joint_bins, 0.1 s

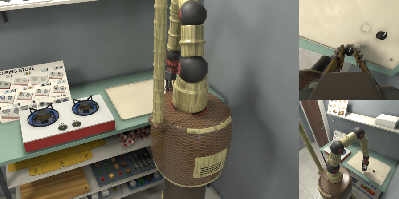R joints 17 21 44 102 -4 13 -38, 450 -132 84, 0 -1 -100, 42 -91 1, 32. Torso joints 408. Base. Camera -943 639 1079, 76 -34 -55, -40 -92 1

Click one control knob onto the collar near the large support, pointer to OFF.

117 124 129 132 128 127 139 42 128 128 128 128
